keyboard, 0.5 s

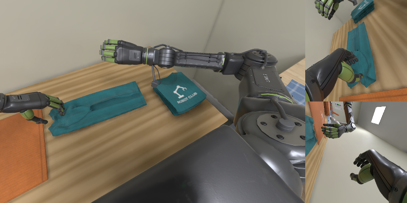R -169 287 416, -82 26 51, -56 -52 -64, 32, tips 15 24 124, 21 70 125, 4 71 126, -12 71 122, -28 73 110. L -385 414 217, 0 100 0, -75 0 -66, 44, tips 15 -17 125, 21 -76 125, 4 -76 125, -12 -77 121, -28 -78 109. Base. Head -28 55. Camera 497, 0 82 57, 100 0 0

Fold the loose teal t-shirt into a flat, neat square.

R> d6 f83 w6 k41 e13 l17
